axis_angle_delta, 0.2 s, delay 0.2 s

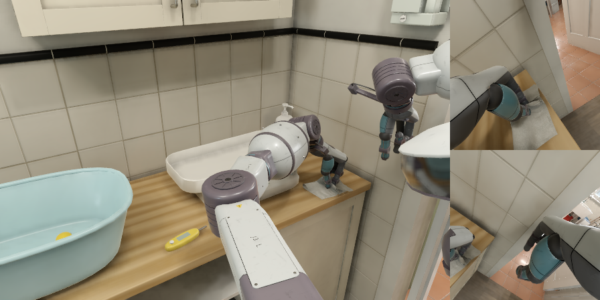R 544 -451 215, 0 0 -100, 8 -100 0, 24, tips 21 27 153, 22 89 155, 9 54 93. L 719 -425 21, -3 0 -100, 8 100 -1, 0, tips 21 -50 154, 24 -69 156, 9 -54 81. Camera 82 358 625, 78 -44 -44, -50 -86 -3

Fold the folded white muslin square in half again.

right position: 0.1 0.0 -0.1; rotation: 0.38 0.92 0.06 0.1; gripper: 2.4; thumb: 0.0 0.0 0.0; index: 0.0 0.0 0.0; middle: 0.0 0.0 0.0
left position: 0.1 0.1 1.3; rotation: 0.99 -0.02 0.11 0.5; thumb: 0.3 -2.5 -1.0; index: 0.5 2.6 -1.1; middle: 0.0 -0.1 -0.2
